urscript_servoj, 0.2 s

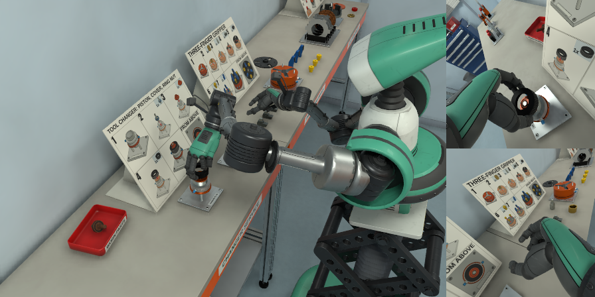R joints 35 20 -39 135 -25 -115 116, 490 -137 168, 76 22 -62, 27 -96 0, 26, tips 15 18 124, 15 76 125, 6 43 74, -10 40 66, -21 39 60. L joints 116 28 -112 93 83 -106 142, 526 177 112, 1 0 -100, -11 -99 0, 51, tips 15 -13 124, 24 -80 125, 6 -79 125, -10 -43 56, -22 -42 51. Torso joints 233. Base. Camera 16 1073 966, 35 -72 -60, -90 -43 0
servoj([0.6046, 0.3493, -0.6836, 2.3641, -0.4318, -2.0086, 2.0169]) # right
rq_move(185) # right
set_thumb([0.015, 0.018, 0.124]) # right
set_index([0.015, 0.076, 0.125]) # right
set_middle([0.006, 0.043, 0.074]) # right
set_ring([-0.010, 0.040, 0.066]) # right
set_little([-0.021, 0.039, 0.060]) # right
servoj([2.0322, 0.4969, -1.9577, 1.6223, 1.4529, -1.8553, 2.4864]) # left
rq_move(120) # left
set_thumb([0.015, -0.013, 0.124]) # left
set_index([0.024, -0.080, 0.125]) # left
set_middle([0.006, -0.079, 0.125]) # left
set_ring([-0.010, -0.043, 0.056]) # left
set_little([-0.022, -0.042, 0.051]) # left
set_torso([0.233])
set_base([0.000, 0.000, 0.0000])

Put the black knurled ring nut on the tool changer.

servoj([0.6007, 0.3511, -0.6832, 2.3638, -0.4312, -2.0048, 2.0192]) # right
rq_move(186) # right
set_index([0.015, 0.075, 0.125]) # right
set_ring([-0.010, 0.040, 0.065]) # right
servoj([2.0434, 0.4898, -1.9901, 1.6243, 1.4654, -1.8240, 2.4902]) # left
rq_move(160) # left
set_thumb([0.017, -0.037, 0.120]) # left
set_index([0.023, -0.067, 0.123]) # left
set_middle([0.006, -0.067, 0.122]) # left
set_ring([-0.010, -0.042, 0.056]) # left
set_little([-0.022, -0.041, 0.051]) # left
set_torso([0.234])
set_base([0.000, 0.000, 0.0001])
